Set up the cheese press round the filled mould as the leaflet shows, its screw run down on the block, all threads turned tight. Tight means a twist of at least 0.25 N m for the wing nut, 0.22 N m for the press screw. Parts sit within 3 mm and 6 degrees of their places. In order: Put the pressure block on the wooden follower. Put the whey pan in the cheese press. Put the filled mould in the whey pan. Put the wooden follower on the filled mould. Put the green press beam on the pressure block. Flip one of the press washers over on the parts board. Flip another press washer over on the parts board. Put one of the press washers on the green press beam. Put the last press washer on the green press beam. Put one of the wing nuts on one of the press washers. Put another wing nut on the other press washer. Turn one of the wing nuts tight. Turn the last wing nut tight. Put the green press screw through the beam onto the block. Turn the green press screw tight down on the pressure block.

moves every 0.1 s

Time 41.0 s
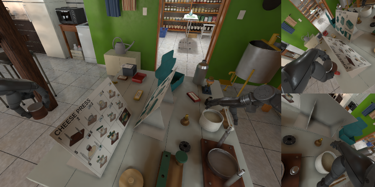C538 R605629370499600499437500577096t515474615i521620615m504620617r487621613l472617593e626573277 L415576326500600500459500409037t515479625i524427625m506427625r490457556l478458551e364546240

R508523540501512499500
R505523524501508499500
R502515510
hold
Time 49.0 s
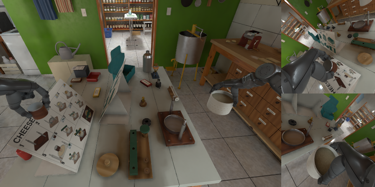C538 R608611382500600501447499584096t515484621i522611621m504609624r488604623l472603603e621569287 L415576327500600500459500409037t515479625i524427625m506427625r490457556l478458551e363546241

hold
hold
Rt500521503i498481505r500496501
hold
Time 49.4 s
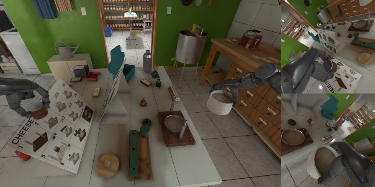C538 R608612382500600500446500584096t515485621i522612621m504609624r488604623l472603603e621569285 L415577326500600500459500409037t515479625i524427625m506427625r490457556l478458551e364546239

hold
hold
hold
Rt498519504m500489502r501495501
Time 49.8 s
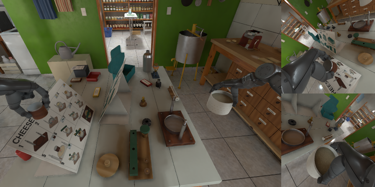C538 R608612382500600500446500584096t516485621i521612621m504609624r487604623l472603603e621569286 L415576326500600500459500409037t515479625i524427625m506427625r490457556l478458551e364546240

hold
R498496498
R491498497500496500500
R481501496500492500500t497521504i499482505r501497500
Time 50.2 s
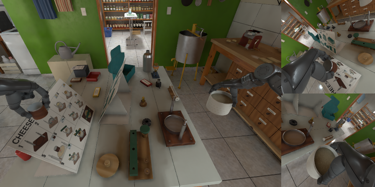C538 R607612381500600500445500584096t516484621i521611621m504608625r487603623l472603603e621569286 L415577326500600500459500409037t515479625i524427625m506427625r490457556l478458551e364546239

R469504496500487500500
R463506496500483500500
R460507496500480500500t497520503m501490501r501495501
R462507495500479500500
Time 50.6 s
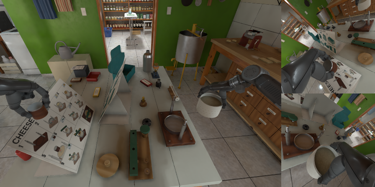C538 R592616380500600500426500567096t515484621i521611621m504609625r488603623l472603603e618572289 L415577326500600500459500409037t515479625i524427625m506427625r490457556l478458551e364546239

R464506495501480500500
R465506495500480500500
R466505496500480500500
R466505496500480500500
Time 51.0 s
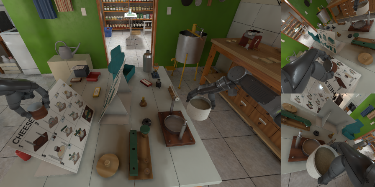C538 R578620379500600500410500543096t515485621i521612621m504609624r488603623l472603603e613575294 L415577326500600500459500409037t515479625i524427625m506427625r490457556l478458551e364546239

R466505496500480500500e482503515
R466506495500480500500e481502516
R465507495500480500500e479503517
R465509495500480500500e477504516
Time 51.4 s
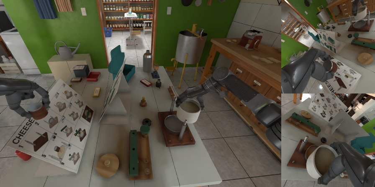C538 R564624377500600500401500516096t515485621i521611621m504609624r488603623l472603603e605576301 L415577326500600500459500409037t515479625i524427625m506427625r490457556l478458551e364546239

R465513496500481500500
R466516496500481500500
R475520496500485500500
R486519497500490500500
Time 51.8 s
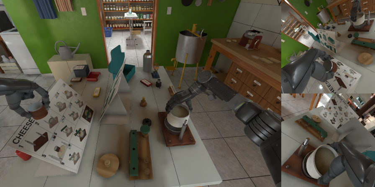C538 R553632376500600500400500492096t515485621i521611621m504609624r488603623l472603603e595580307 L415577326500600500459500409037t515479625i524427625m506427625r490457556l478458551e364546239

R496512498500495500500
hold
Rt498519503m501489501r501494501
hold
hold
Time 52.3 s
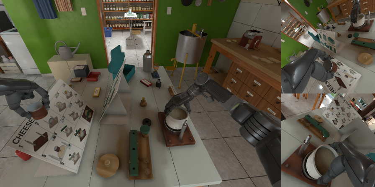C538 R552635376500600500401500489096t515485621i521611621m504609624r488603623l472603603e592581308 L415577326500600500459500409037t515479625i524427625m506427625r490457556l478458551e364546239

hold
hold
R502497500
hold
hold
